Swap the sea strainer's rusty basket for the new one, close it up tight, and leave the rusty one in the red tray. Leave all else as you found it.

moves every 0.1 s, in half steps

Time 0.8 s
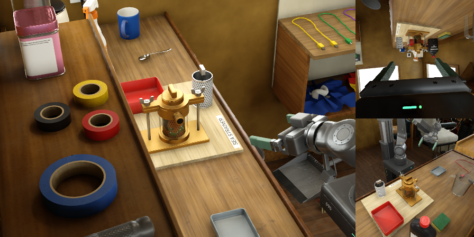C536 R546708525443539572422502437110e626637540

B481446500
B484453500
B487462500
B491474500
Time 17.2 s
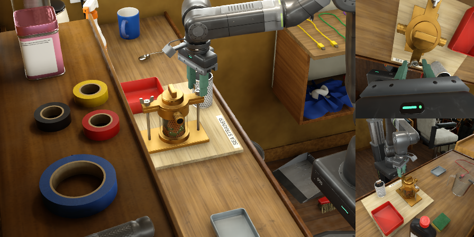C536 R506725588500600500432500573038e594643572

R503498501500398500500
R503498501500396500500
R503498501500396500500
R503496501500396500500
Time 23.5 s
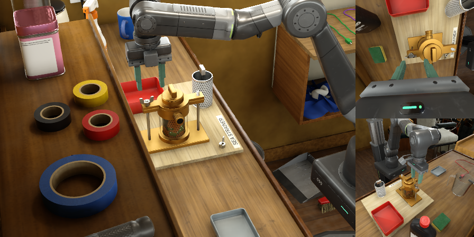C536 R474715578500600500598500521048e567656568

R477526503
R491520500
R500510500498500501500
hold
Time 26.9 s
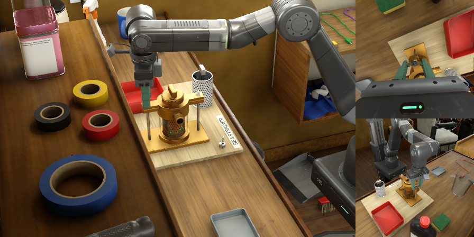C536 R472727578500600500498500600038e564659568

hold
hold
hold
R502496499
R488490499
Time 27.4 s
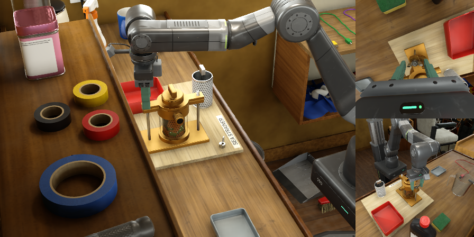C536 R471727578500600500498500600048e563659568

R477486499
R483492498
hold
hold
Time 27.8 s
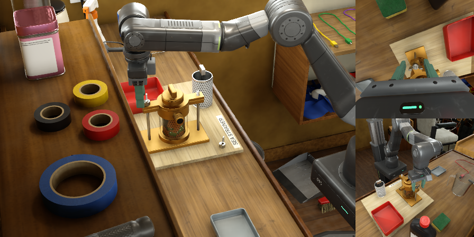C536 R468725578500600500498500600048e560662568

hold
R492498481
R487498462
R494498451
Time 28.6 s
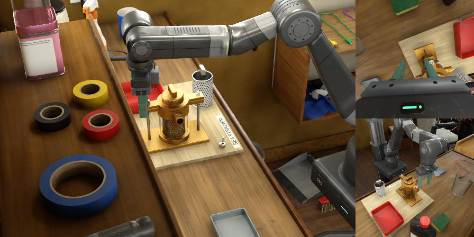C536 R472725566500600500498500600048e565659563

R545498526500500500500
R521498539
R495498541
R468498533
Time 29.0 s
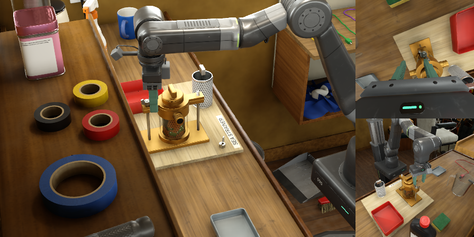C536 R476725573500600500498500600048e568656566

R453498518
R451498492
R462498471
R489498458
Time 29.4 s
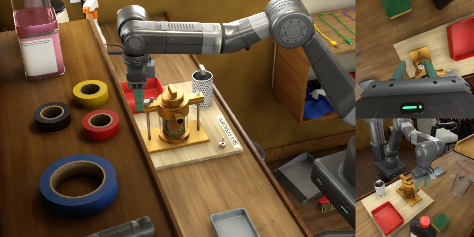C536 R467725573501600500498500600049e559663565

R516498458
R540496469
R552496488
R552496513
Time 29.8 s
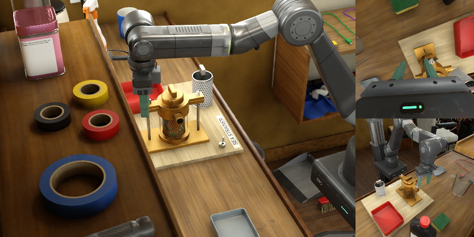C536 R473725567500600500498500600048e566658563

R539498531
R510498540
R485498540
R463498529
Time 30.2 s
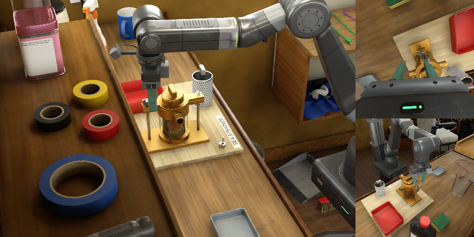C536 R476724573500600500498500600048e568656566

R451500510
R455500483
R470500464
R500496457
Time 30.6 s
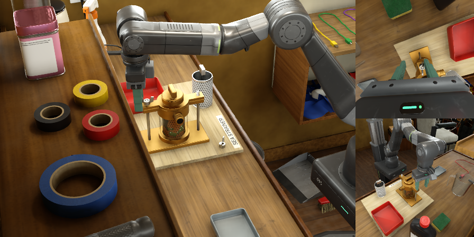C536 R466725572501600500498500600049e559663565

R526496459
R546496476
R554498496
R547498520
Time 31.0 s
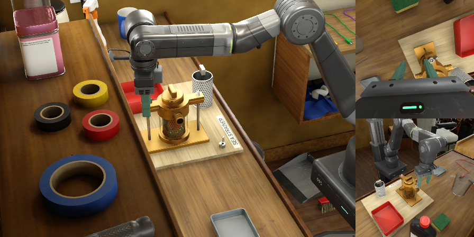C536 R474724567500600500498500600048e567657563

R531496538
R500498543
R477498537
R457498521
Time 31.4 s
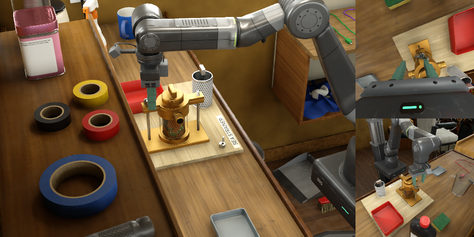C536 R475724574500600500498500600048e567657566

R449498498
R457500475
R479498461
R511496458
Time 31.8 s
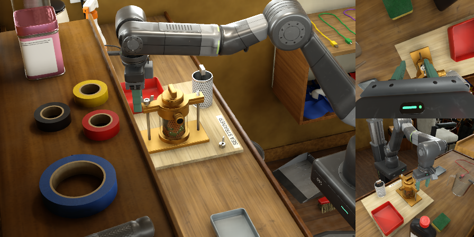C536 R466724571501600500498500600049e559663564

R535496463
R551496482
R556498507
R542498528
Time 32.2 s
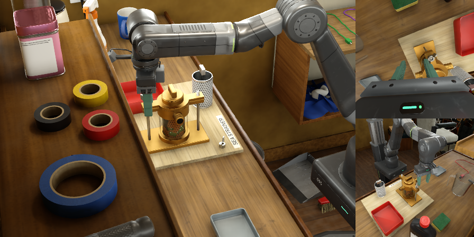C536 R475724567500600500498500600048e568657564

R520498542
R498498539
R488498533
R485498528
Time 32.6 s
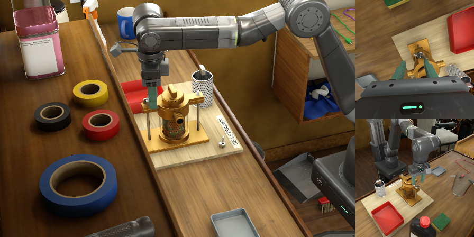C536 R476724575500600500498500600048e568656567

R488498524
R492498515
hold
hold
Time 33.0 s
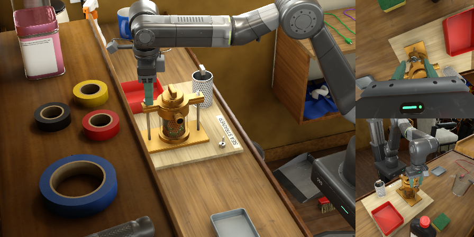C536 R474724579500600500498500600048e566658568

hold
hold
R496504497500494500500
R490510498500490500500
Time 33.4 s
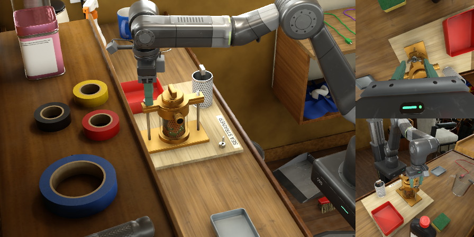C536 R473724578500600500497500600048e565658568

R492508498500492500500
R497502499501496502460
R502498499501498502460
R502498499500500500460
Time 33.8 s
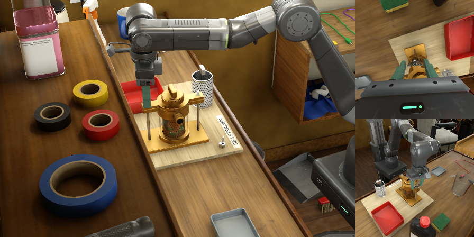C536 R472726578500600500492500600048e564659568

hold
R502500499500500500461
hold
R502500499500492500500
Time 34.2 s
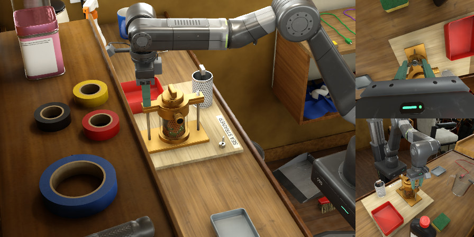C536 R472725578500600500492500600038e564659568

R502500499500458500500
R502500499500422500500
R502500499500404500500
R502500499500400500500
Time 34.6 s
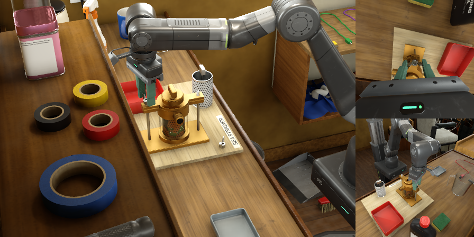C536 R472725578500600500438500579038e564659568

R502500499500400500500
R502498499500400500500
R502498499500400500500
R502498499500400500500
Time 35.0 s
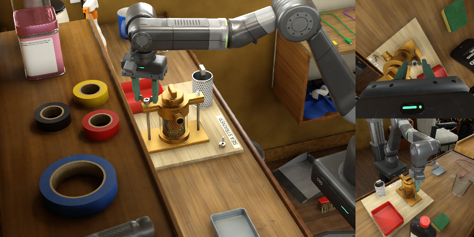C536 R472725578500600500401500515038e564659568

R502498499500400500500
R502496499500400500500
R502494499500402500500
R504494498500408500500
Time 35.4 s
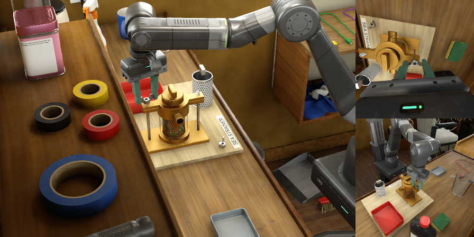C536 R472725578500600500417500444038e564659568

R504496498500442500500
hold
hold
R502498499501500502500
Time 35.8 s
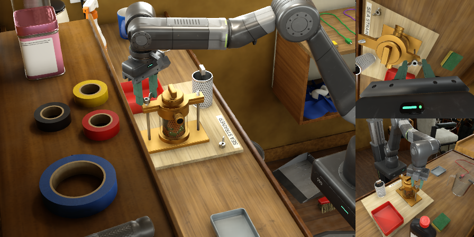C536 R472725578500600500428500431038e564659568

hold
hold
R504482498
R505464497500502500500
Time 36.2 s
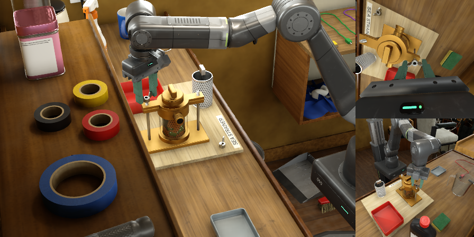C536 R472723578500600500428500431038e564659568

R516454492500512500500
R533454480500526500500
R557470463500544500500
R578494450500560500500
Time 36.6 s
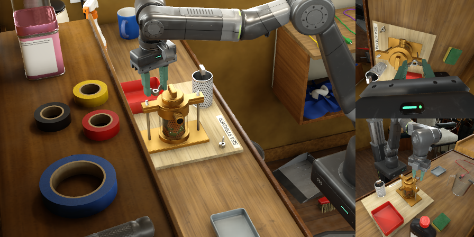C536 R480715572500600500413500451038e571654566

R586520445500574500500
R586538445498584501500
R581550448498590501500
R574554452499590498500
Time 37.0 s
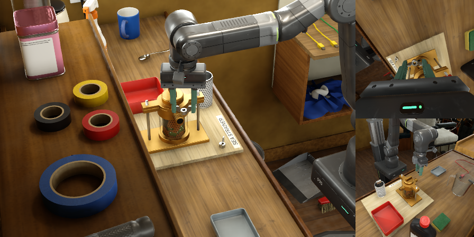C536 R498725561499600500401499513038e588646564

R569562454499590498500
R565568456500590500500
R564578459500590500500
R560586464498586501500
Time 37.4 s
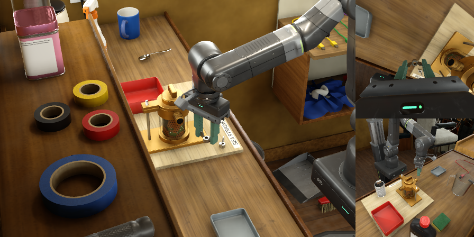C536 R512741551500600501431499572038e595643561

R548588470498576501500
R536584479500560500500
R522574486499538498500
R511560494497518499500
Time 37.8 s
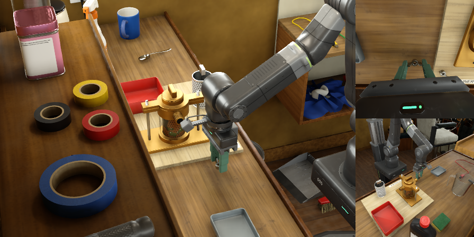C536 R519759547500600500463500593038e593644558

R504538498498506501500
R503520501
R503508501
hold
hold
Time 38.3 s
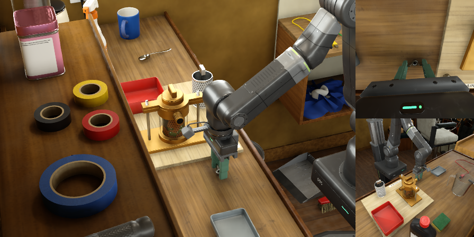C536 R519763547500600500464500593038e590645557

R501498502
hold
hold
R502498499
R502500499500500500510
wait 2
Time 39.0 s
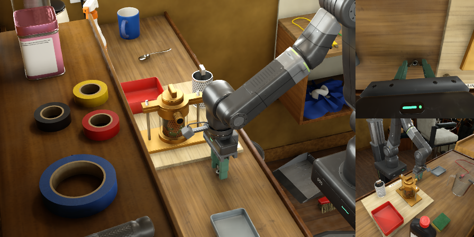C536 R519763547500600500464500593038e590645557

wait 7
R501498502
hold
R501498502
hold
hold
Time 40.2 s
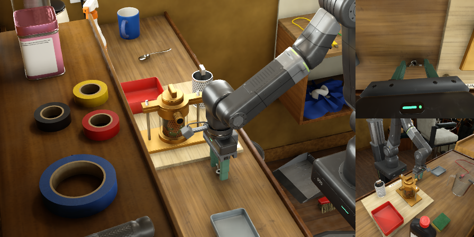C536 R519763547500600500464500593048e590645557

R502482499
R501462502
R495438512500502504500
R486422525498502510504
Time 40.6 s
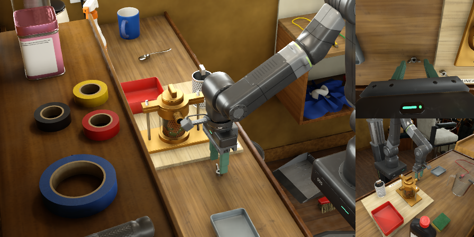C536 R518755548499600500465500594048e595644559

R476410540495504516500
R467406554492504520507
R460408562493504524500
R458412565493506524511
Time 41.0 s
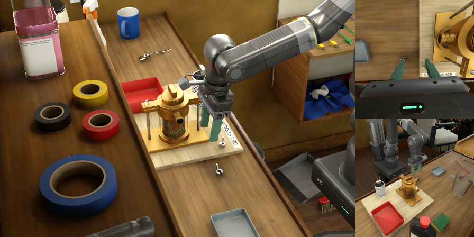C536 R511735559484599495467499594055e605640566

R456414566493506524500
R454418567493506524500
R456428566493506522500
R459440563495504516503
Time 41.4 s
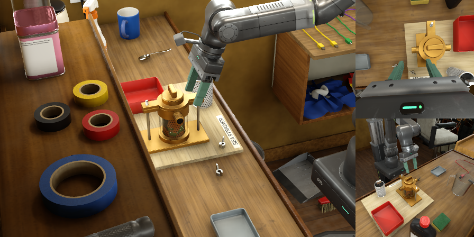C536 R501718574467594490472500596059e610639570

R463456554498502513500
R469472544498502508500
R477490530
R486504516
